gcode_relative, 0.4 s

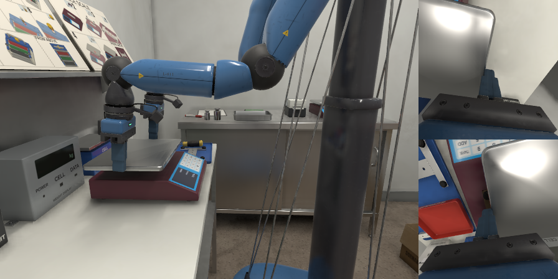R 511 -193 142, 10 -3 -99, 24 97 0, 0. L 583 105 143, 10 -2 -99, 23 97 0, 0. Base. Camera 463 740 363, -16 -96 -25, -99 17 -1

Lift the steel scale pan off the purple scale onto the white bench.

T1 G91 G1 X-7.4 Y82.9 Z-0.4 A0.1 B0.1 C0.3 S0.0
T2 G91 G1 X-8.8 Y83.3 Z-1.4
